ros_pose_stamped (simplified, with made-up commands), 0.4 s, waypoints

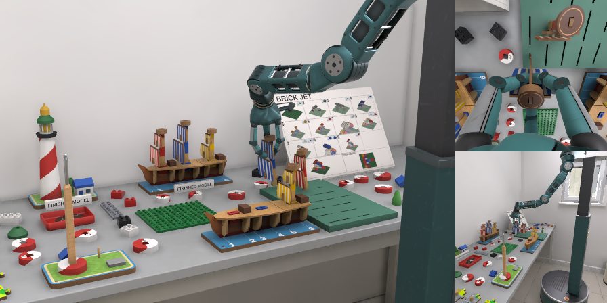R 537 170 895, 2 -13 -99, -94 32 -6, 5, tips 0 -10 151, 7 4 151, -13 8 152. Base. Camera -1066 794 1342, 92 -29 -25, -29 -96 1
pose: {position: {x: 0.5374, y: 0.1702, z: 0.8947}, orientation: {x: 0.578, y: -0.813, z: 0.059, w: 0.029}}
gripper: {position: 0.0053}
thumb: {thumb_x: 0.0000, thumb_y: -0.0095, thumb_z: 0.1508}
index: {index_x: 0.0067, index_y: 0.0039, index_z: 0.1514}
middle: {middle_x: -0.0135, middle_y: 0.0078, middle_z: 0.1520}
base: {forward: 0.0000, left: 0.0000, turn_left: 0.000}

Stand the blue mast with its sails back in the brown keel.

pose: {position: {x: 0.4757, y: 0.2038, z: 0.9191}, orientation: {x: 0.579, y: -0.814, z: 0.035, w: 0.018}}
gripper: {position: 0.0104}
thumb: {thumb_x: 0.0000, thumb_y: 0.0079, thumb_z: 0.1398}
index: {index_x: -0.0178, index_y: -0.0101, index_z: 0.1319}
middle: {middle_x: 0.0131, middle_y: -0.0072, middle_z: 0.1325}
base: {forward: -0.0001, left: 0.0000, turn_left: 0.000}
